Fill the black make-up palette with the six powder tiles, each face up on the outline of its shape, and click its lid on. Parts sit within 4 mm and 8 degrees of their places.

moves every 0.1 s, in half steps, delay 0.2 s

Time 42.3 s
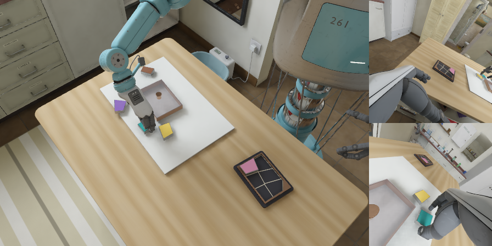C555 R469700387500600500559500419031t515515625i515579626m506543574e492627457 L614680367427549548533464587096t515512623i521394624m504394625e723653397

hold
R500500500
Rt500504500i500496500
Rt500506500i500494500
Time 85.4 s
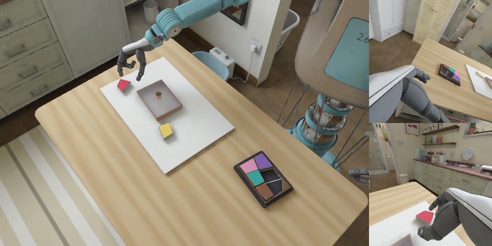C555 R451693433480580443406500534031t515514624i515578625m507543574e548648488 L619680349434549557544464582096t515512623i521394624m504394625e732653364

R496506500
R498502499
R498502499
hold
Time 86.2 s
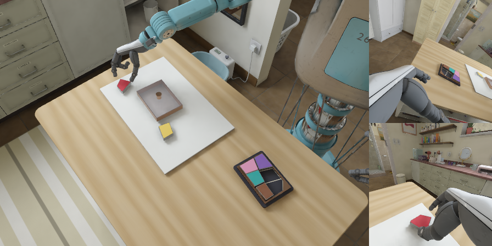C555 R446696435478580444407500536031t515514624i515578625m507543574e545648486 L619680349434549557544464582096t515512623i521394624m504394625e732653364

R496520489
R498518495
R498514499
hold
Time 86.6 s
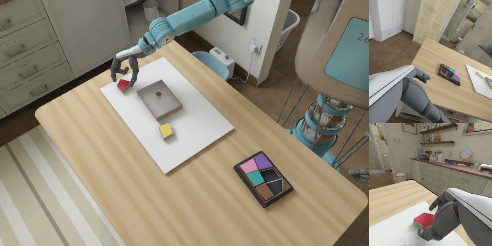C555 R445700431478580444407500536031t515514624i515578625m507543574e543651482 L619680349434549557544464582096t515512623i521394624m504394625e732653364

hold
hold
Rt500505500i500495500
hold
Rt500505500i500495500
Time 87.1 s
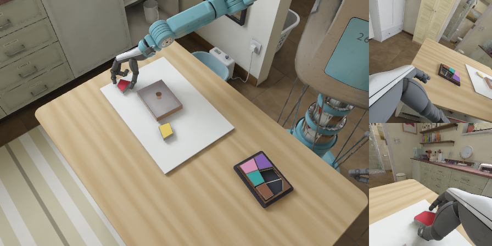C555 R445702431478580444407500536031t515514624i515578625m507543574e543651481 L619680349434549557544464582096t515512623i521394624m504394625e732653364

Rt500504500i500495500
Rt500504500i500495500
Ri500495500
Rt499500500i500499500
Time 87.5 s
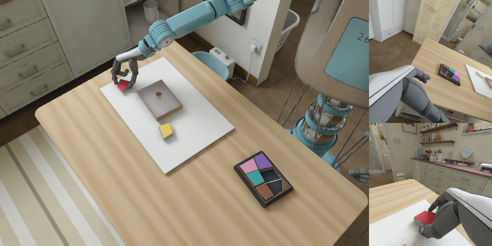C555 R445702431478580444407500536022t515520624i515572625m507543574e543651481 L619680349434549557544464582096t515512623i521394624m504394625e732653364

Rt500504499i501496499m500500498
Rt500506499i501494499m500500497
Rt501507499i501493499m500500497
R501492498m500500497
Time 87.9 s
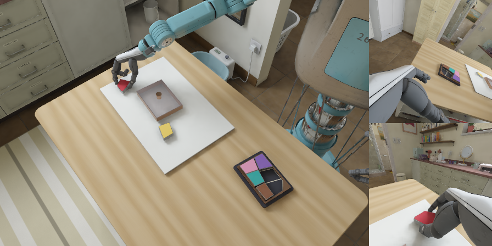C555 R445702431478580444407500536021t515521624i515570625m507544573e543651481 L619680349434549557544464582096t515512623i521394624m504394625e732653364

R503476499m500500497
R513462491500498500500m500500497
R530454475498496499500m500500497
R550458457498488499500
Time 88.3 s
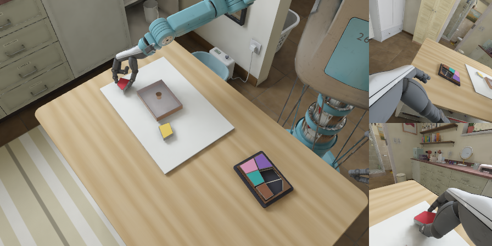C555 R446698431478580444407500536020t515521624i515570625m507544569e544650482 L619680349434549557544464582096t515512623i521394624m504394625e732653364

R563464448500476500500m500500497e515486529
R566472446500466500500e505472536
R563480448500462500500e495466533
R558486450500460500500e488462530
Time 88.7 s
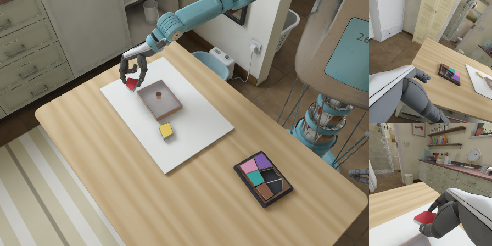C555 R457690422486580442403500524020t515521624i515570625m507544566e547649486 L619680349434549557544464582096t515512623i521394624m504394625e732653364

R558490450500460500500e481458526
R558492450498460499500
R557492452498462499500
R557492452500462500500
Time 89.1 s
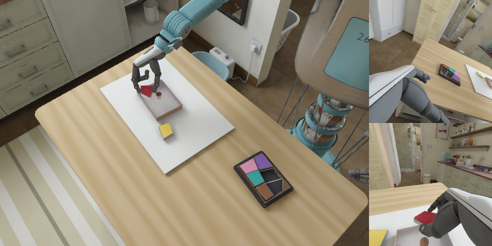C555 R472687410505580440400500492020t515521624i515570625m507544565e544640494 L619680349434549557544464582096t515512623i521394624m504394625e732653364

R558494450500460500500
R556496449501460498500
R555498451501462498500
R556496449498462499500
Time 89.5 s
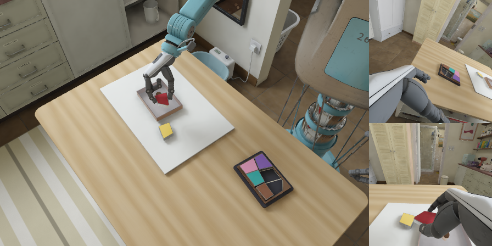C555 R483686401519580443406500467020t515521624i515570625m507544565e539633495 L619680349434549557544464582096t515512623i521394624m504394625e732653364

R558496448498460499500
R558498448500460500500e440446464
R558498448500462500500e440448455
R558500448500462500500e447460450
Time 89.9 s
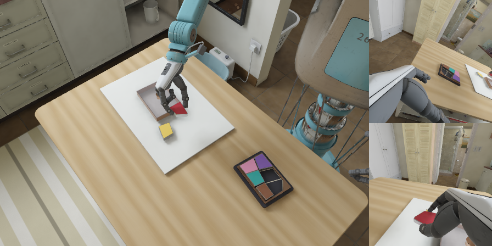C555 R498685389537580452421500439020t515521624i515570625m507544565e525621489 L619680349434549557544464582096t515512623i521394624m504394625e732653364

R558500448500462500500e462488450
R556500449500462500500e479518456
R558500448499462497500e494546462
R559500447499460497500
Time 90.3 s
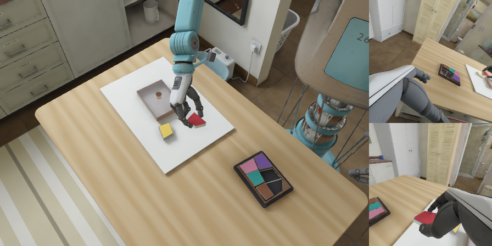C555 R509686380547580463438500422020t515521624i515570625m507544565e518616481 L619680349434549557544464582096t515512623i521394624m504394625e732653364

R562502446500460500500
R559502447499460502500
R559502447500462500500
R559504447500462500500
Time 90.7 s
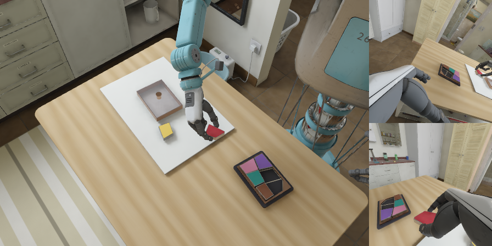C555 R524686368557580480467500406020t515521624i515570625m507544565e518631469 L619680349434549557544464582096t515512623i521394624m504394625e732653364

R559504447498462499500
R559504447498462499500
R561506447500462500500
R561506447500462500500
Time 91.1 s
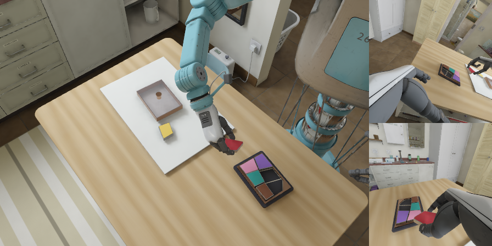C555 R535687359560580494491500400020t515521624i515570625m507544565e519640458 L619680349434549557544464582096t515512623i521394624m504394625e732653364

R561508447500462500500
R562510446500462500500
R566514443499462502500
R567516444499468502500
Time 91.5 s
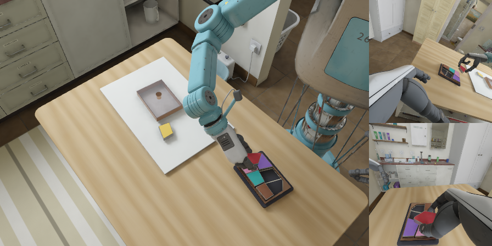C555 R550689347559580514523500403020t515521624i515570625m507544565e524647434 L619680349434549557544464582096t515512623i521394624m504394625e732653364

R563520448500480500500
R549524459500488500500
R529526476t502507499i500494499m500501499
R514522489
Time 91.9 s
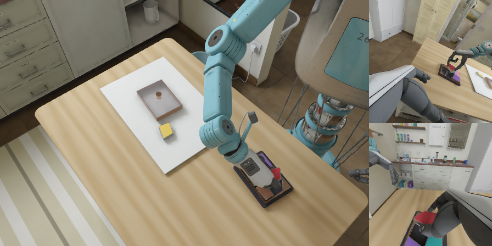C555 R563693337555580524540500408020t515521624i515570625m507544565e531649416 L619680349434549557544464582096t515512623i521394624m504394625e732653364

R504514495
hold
R499502502
R499502502
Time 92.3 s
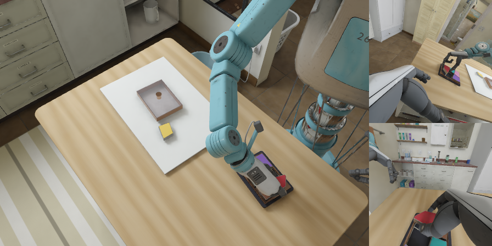C555 R564697335555580524540500409021t517521624i515570625m507545564e533650414 L619680349434549557544464582096t515512623i521394624m504394625e732653364

hold
hold
hold
R500500500498498499500t499506499
R497502501496492500500
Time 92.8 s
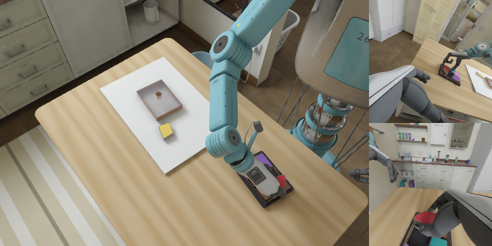C555 R564697335555580524540500408021t517521624i515570625m507545564e533650415 L619680349434549557544464582096t515512623i521394624m504394625e732653364

R497506501496492500500
R498510499498496499500
R500512500500498500500
R500510500
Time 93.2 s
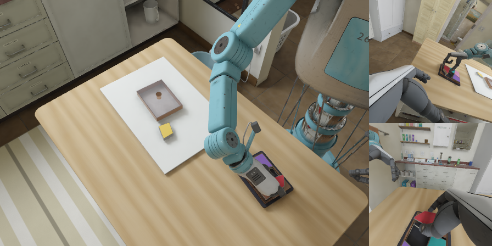C555 R564698335554580525544498410021t516521624i515570625m507545564e534650414 L619680349434549557544464582096t515512623i521394624m504394625e732653364

R500512500
R498512499
R500506500500504500500
R501502498
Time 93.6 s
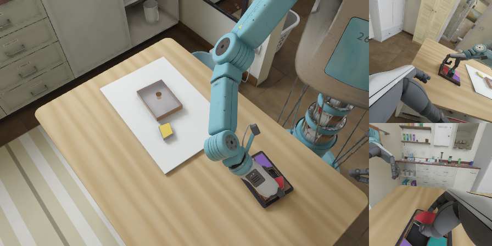C555 R564700335554580525544498410021t516521624i515570625m507545564e535651413 L619680349434549557544464582096t515512623i521394624m504394625e732653364

R500502500
R500502500
R500502500
hold
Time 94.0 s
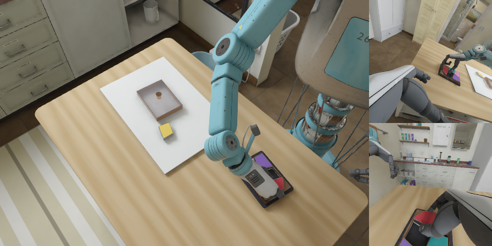C555 R564701335555580524543498410021t516521624i515570625m507545564e535651413 L619680349434549557544464582096t515512623i521394624m504394625e732653364

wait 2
R503500499
hold
Rt500505499i501495499
Rt500502500i500498500
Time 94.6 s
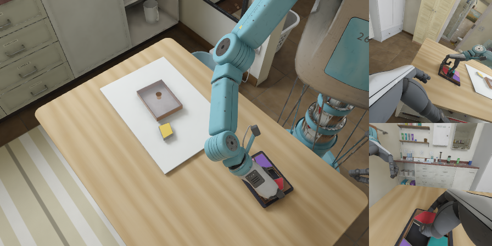C555 R564701335555580524543498410021t516521624i515570625m507545564e535651413 L619680349434549557544464582096t515512623i521394624m504394625e732653364

Rt500499500i500501500
Rt500499500i500502500
Rt500498500i500502500
Rt500498500i500503500
Rt500497500
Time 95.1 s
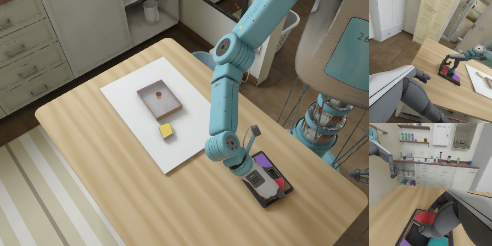C555 R564701335555580524543498410023t516520624i515572626m507545564e535651413 L619680349434549557544464582096t515512623i521394624m504394625e732653364

Rt500499500i500503500m500499504
Rm500500506
Rm500499507
R500498500m500500506
R497486501
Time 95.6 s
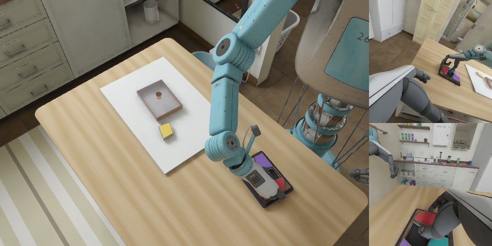C555 R564701335555580524543498410027t515518624i515575626m507544568e535651413 L619680349434549557544464582096t515512623i521394624m504394625e732653364

R491474505500502500500
R477470515500508500500
R465478527500516500500t500498500i501502500
R459486529500526500500t500494500i501506500
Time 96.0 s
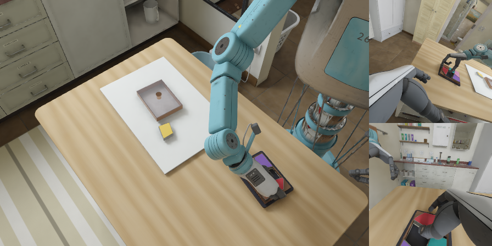C555 R564698335555580524542498409027t515518624i515576626m507544573e534651414 L619680349434549557544464582096t515512623i521394624m504394625e732653364

R462490528500532500500e469498572
R467492526500536500500
R471494524500538500500
R472494522499538502500
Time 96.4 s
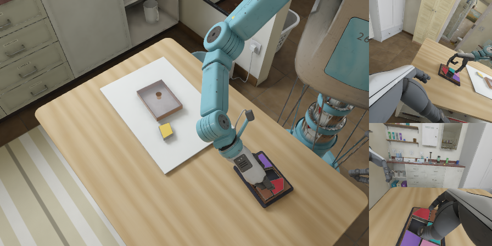C555 R556695341557581514526498404033t515514624i516580626m507544574e528650427 L619680349434549557544464582096t515512623i521394624m504394625e732653364

R471496524501538503500
R471496524502538501500
R473498523500538500500
R473498523500538500500
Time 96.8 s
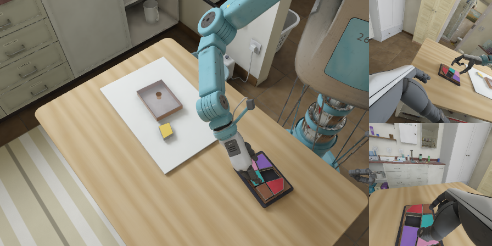C555 R550693345558582498498498400035t515512624i516581626m507544574e524649442 L619680349434549557544464582096t515512623i521394624m504394625e732653364

R473498523500538500500
R472498522502538501500
R472498522502538501500
R473498523502538501500
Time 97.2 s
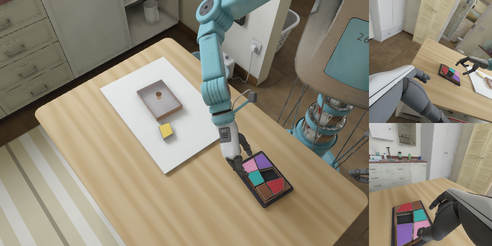C555 R544693349555582482471498404035t515512624i516581626m507544574e524647453 L619680349434549557544464582096t515512623i521394624m504394625e732653364

R474498521501538503500
R474500521501538503500
R474500521500538500500
R473500523502538501500
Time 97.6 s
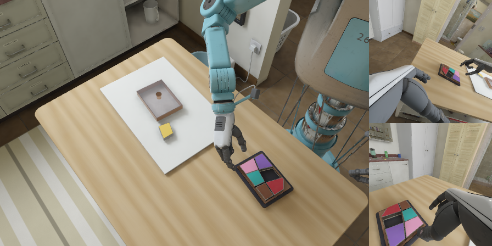C555 R538692353547583468445499416035t515512624i516581626m507544574e528649462 L619680349434549557544464582096t515512623i521394624m504394625e732653364

R473500523502540501500
R474500521502540501500
R472500520502538501500
R472498520502538501500
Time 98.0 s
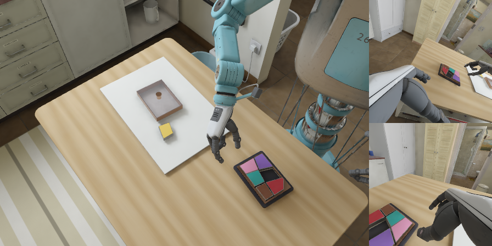C555 R531692358534583456421499438035t515512624i516581626m507544574e541657468 L619680349434549557544464582096t515512623i521394624m504394625e732653364

R474500521502538501500
R475500519502538501500
R475500519502538501500
R475500519502538501500
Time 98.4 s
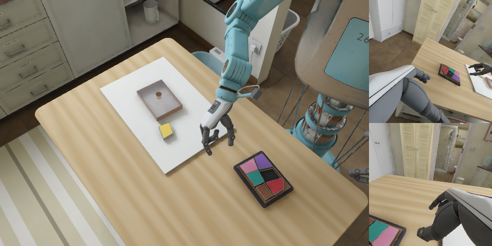C555 R525692362522583449409499459035t515512624i516581626m507544574e550662468 L619680349434549557544464582096t515512623i521394624m504394625e732653364

R475500519502538501500
R475500519502538501500
R476500517502538501500
R476500517503538499500
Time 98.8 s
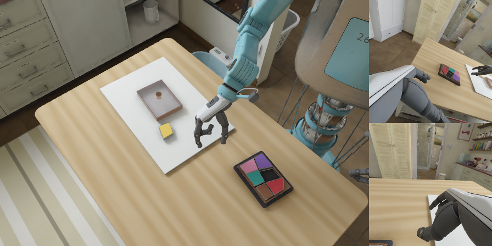C555 R518692367505584446401499490035t515512624i516581626m507544574e562668464 L619680349434549557544464582096t515512623i521394624m504394625e732653364

R474500516503538499500
R473502518503538499500e513508469
R473502518502538501500e492502476
R474502516502538501500e493504474
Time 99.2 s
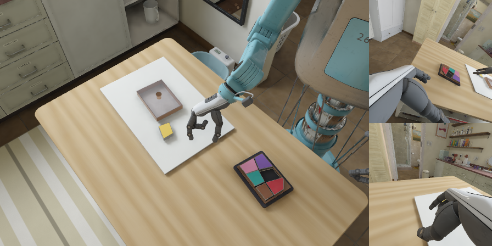C555 R513692370492585447401500514035t515512624i516581626m507544574e568670458 L619680349434549557544464582096t515512623i521394624m504394625e732653364

R474502516503538499500e488504470
R474502516503538499500e484500470
R472500516503538499500e487500467
R472500516501538498500e480498468
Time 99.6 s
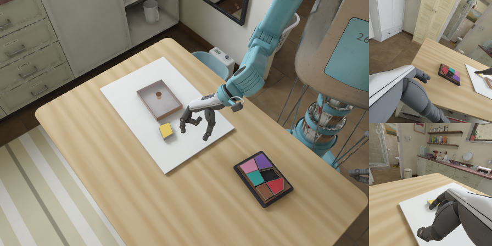C555 R507692374478585453409500541035t515512624i516581626m507544574e567671452 L619680349434549557544464582096t515512623i521394624m504394625e732653364

R474502516501538498500e478498467
R472504516502538501500e487500463
R472504516503538499500
R472504517501534498500
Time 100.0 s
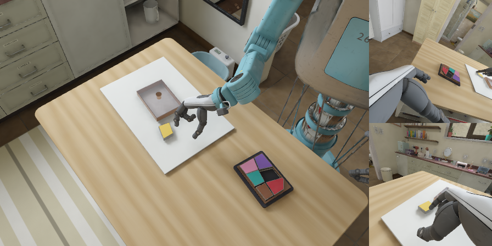C555 R500693378465586462426500568035t515512624i516581626m507544574e562671443 L619680349434549557544464582096t515512623i521394624m504394625e732653364

R469504518501532498500
R464508518500524500500
R465510516500516500500
R476508513500510500500
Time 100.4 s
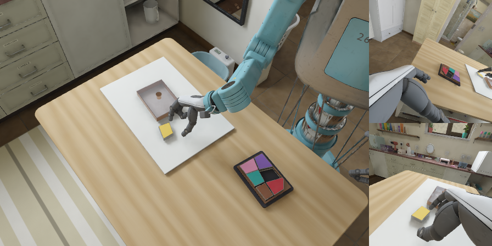C555 R494693382459587472443500583035t515512624i516581626m507544574e561671437 L619680349434549557544464582096t515512623i521394624m504394625e732653364

R487506505
hold
R497502501
hold
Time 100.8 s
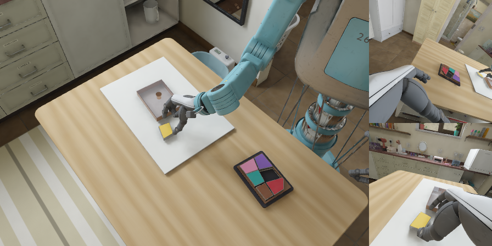C555 R489695385457587475451500587035t515512624i516581626m507544574e560670435 L619680349434549557544464582096t515512623i521394624m504394625e732653364

hold
hold
R495510496
R488520492
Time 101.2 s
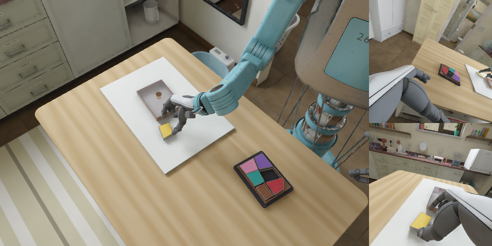C555 R488695385456586475451500587035t515512624i516581626m507544574e560670435 L619680349434549557544464582096t515512623i521394624m504394625e732653364

R488524492
R492520494
R496516498
R500512500
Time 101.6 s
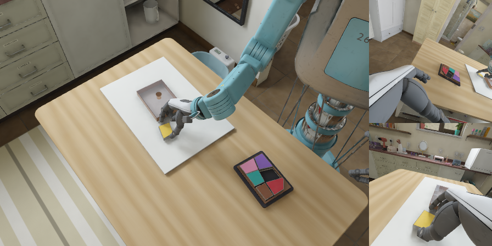C555 R486700383457587475451500587035t515512624i516581626m507544574e559670433 L619680349434549557544464582096t515512623i521394624m504394625e732653364

hold
R500502500
hold
Rt500506500i500495500
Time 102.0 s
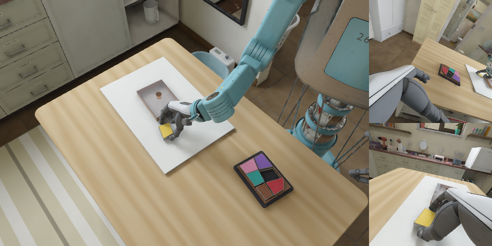C555 R486702383457587475451500587035t515512624i516581626m507544574e559670434 L619680349434549557544464582096t515512623i521394624m504394625e732653364

hold
Rt500506500
Rt500504500i500495500
Rt500501500i500497500
Rt500505499i500493499m500500498
R503492499t500506499m500500497
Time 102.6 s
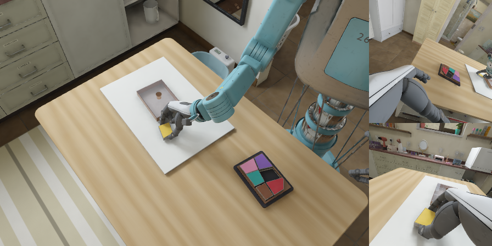C555 R486701383457587475451500587028t515517624i515577626m507544574e559670434 L619680349434549557544464582096t515512623i521394624m504394625e732653364

R505480498t500508499i500493499m500500497e493498501
R518472491502496501500m500500497
R538472481502488501500m500500497
R557480474502480501500i501493499m500500497
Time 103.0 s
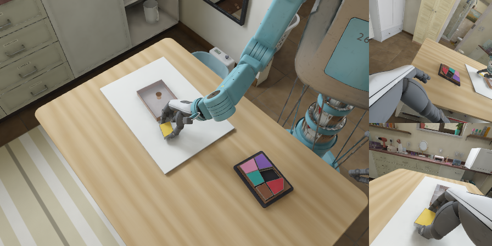C555 R487699383456586475450500587027t515517624i515576625m507544571e559670434 L619680349434549557544464582096t515512623i521394624m504394625e732653364

R561484472504470502500m500500497
R561488472504464502500
R559492471504462502500m500500497e511504537
R559494471503462504500e507502537
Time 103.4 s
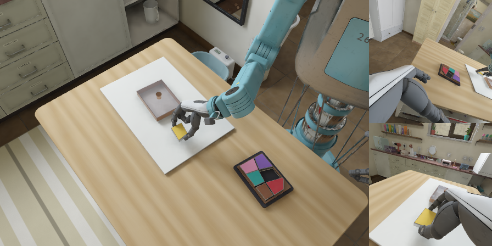C555 R500694376461587469433497574027t515517624i515575625m507544567e564671438 L619680349434549557544464582096t515512623i521394624m504394625e732653364

R558494473503462504500
R558494473503462504500
R558494473503460504500
R558496473501460503500
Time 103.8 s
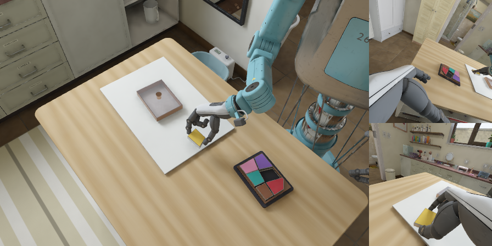C555 R513693370469587461415494553027t515517624i515575625m507544564e565671445 L619680349434549557544464582096t515512623i521394624m504394625e732653364

R559496471501462503500e496498527
R559498471500462504500e491496522
R559498471500462504500e492496521
R559498471500462504500e491496518
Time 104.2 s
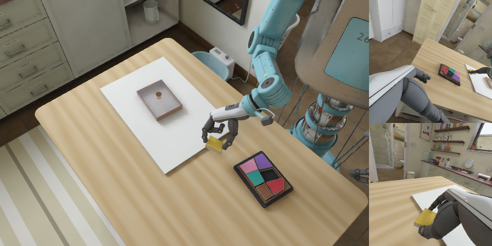C555 R524692364478586455405491530027t515517624i515575625m507544564e566671449 L619680349434549557544464582096t515512623i521394624m504394625e732653364

R558498473500462504500
R558500473500462504500
R557498470500460504500
R557500470498460504500
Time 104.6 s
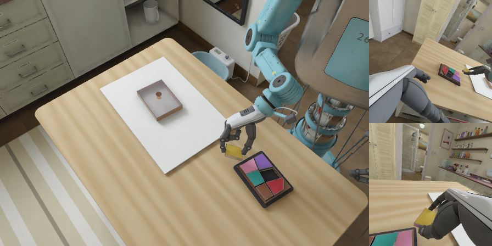C555 R539692357489586450401487499027t515517624i515575625m507544564e564670453 L619680349434549557544464582096t515512623i521394624m504394625e732653364

R557500470499462502500e479494503
R559502471499464502500e479496497
R557504470498466504500
R552508474498472504500
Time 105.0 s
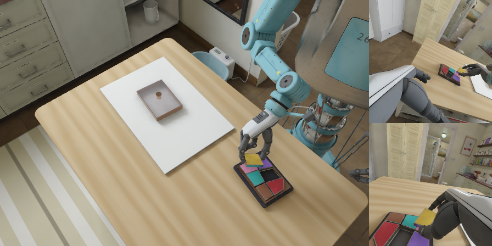C555 R550692352500586448405484474027t515517624i515575625m507544564e561669454 L619680349434549557544464582096t515512623i521394624m504394625e732653364

R544512479499482502500
R530514484
R514512494
R504508500498498499500
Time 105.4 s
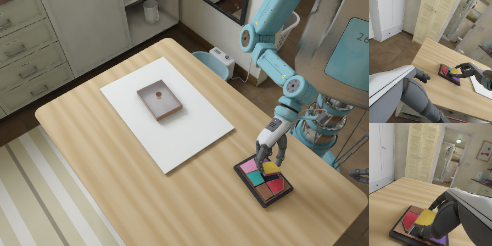C555 R561694346507585449411482459027t515517624i515575625m507544564e560670452 L619680349434549557544464582096t515512623i521394624m504394625e732653364

R499506502
hold
hold
hold
